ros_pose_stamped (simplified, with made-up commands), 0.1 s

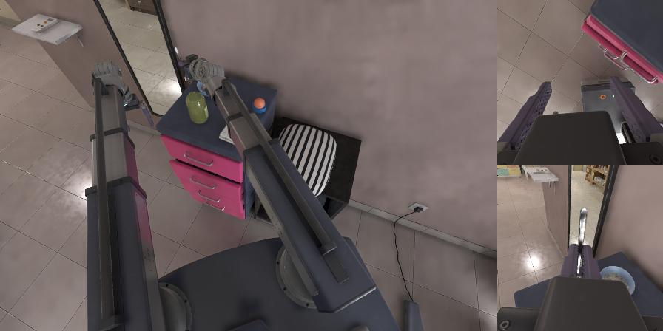R 842 -17 270, 88 32 -35, 34 -94 0, 6. L 733 210 115, 0 0 -100, 0 -100 0, 80. Camera 26 -20 800, 50 -16 -85, -30 -95 0
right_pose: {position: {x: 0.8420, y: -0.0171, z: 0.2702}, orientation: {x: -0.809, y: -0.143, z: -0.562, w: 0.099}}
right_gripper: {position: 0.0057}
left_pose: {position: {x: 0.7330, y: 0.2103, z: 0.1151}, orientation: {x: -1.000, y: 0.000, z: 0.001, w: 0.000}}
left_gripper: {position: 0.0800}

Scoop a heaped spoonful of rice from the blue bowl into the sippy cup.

right_pose: {position: {x: 0.8365, y: -0.0194, z: 0.2871}, orientation: {x: -0.787, y: -0.140, z: -0.592, w: 0.104}}
right_gripper: {position: 0.0001}
left_pose: {position: {x: 0.7332, y: 0.2103, z: 0.1147}, orientation: {x: -1.000, y: 0.000, z: 0.000, w: 0.000}}
